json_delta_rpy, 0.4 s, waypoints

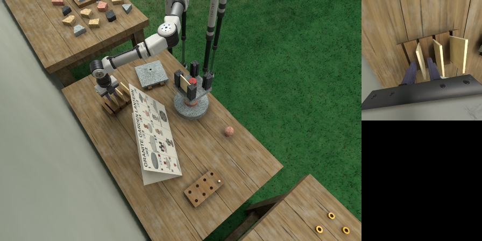R 863 -159 86, 0 0 -100, -92 39 0, 29. Base. Camera 1306 448 1042, -42 -18 -89, -40 92 0

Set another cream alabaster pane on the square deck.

{"arm": {"position": {"x": 0.0, "y": 0.0, "z": -3.0}}}
